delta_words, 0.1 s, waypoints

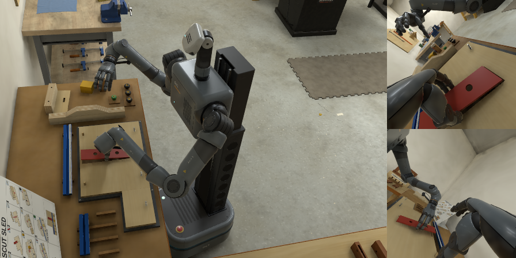R -327 1245 1429, -10 74 -66, -10 -67 -74, 96, tips 17 -13 122, 29 106 123, 6 107 125, -18 107 121. L -297 1405 1156, -10 99 2, 21 4 -98, 54, tips 17 -12 123, 27 -83 125, 6 -83 124, -14 -43 56. Base. Camera 1454, 6 72 69, 100 -8 0

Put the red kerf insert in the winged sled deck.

R right 0 cw 1r500500500 L down 1 near 1 tipnear 1 close 15t501486498i500505500m500507499r500500500
